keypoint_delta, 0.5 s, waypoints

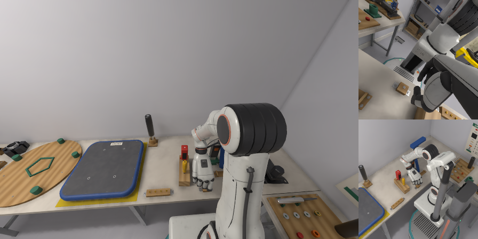R 148 721 329, 0 100 -1, 7 -1 -100, 6, tips 24 47 155, 25 87 157, 9 62 105, -14 57 94, -30 55 85. Base. Camera 1566, 0 62 79, 100 0 0

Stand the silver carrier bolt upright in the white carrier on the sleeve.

R501543492500499506500500497t500499499i500499499m500500500r500500500l500500500 B500500500
